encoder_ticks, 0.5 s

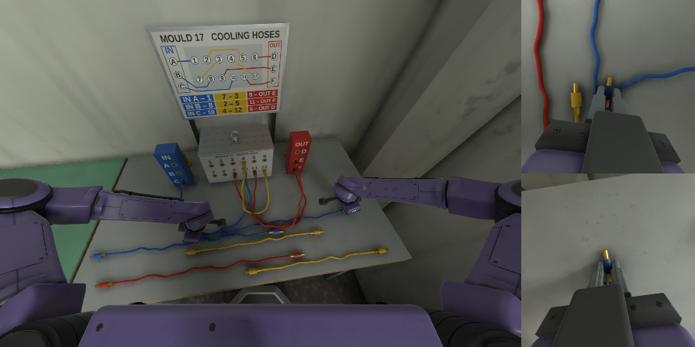R joints 105 54 40 108 45 79 -64, 459 -368 867, 9 -38 -92, -97 -22 -1, 15. L joints 96 50 48 126 36 97 -38, 345 264 872, 0 39 -92, 100 0 0, 15. Torso joints 829. Base. Head 0 52. Camera 123 -1 1538, 62 0 -79, 0 -100 0
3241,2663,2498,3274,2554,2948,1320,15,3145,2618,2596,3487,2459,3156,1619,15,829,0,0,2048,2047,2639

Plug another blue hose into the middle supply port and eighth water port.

3389,2733,2465,3396,2558,3067,1215,0,3219,2627,2614,3528,2516,3209,1567,0,829,0,0,2048,2049,2638
